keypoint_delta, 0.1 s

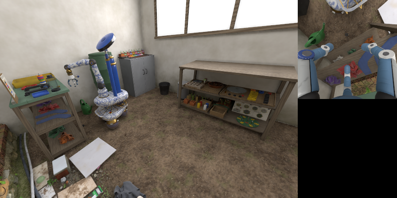R -1102 504 1548, 0 100 1, -29 1 -96, 78, tips 0 -47 146, 40 24 146, -41 23 147. Base. Camera 1242, -3 46 89, 100 7 0

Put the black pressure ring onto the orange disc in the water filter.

R500502500501500504499500495t500500500i500500500m500500500 B500500500
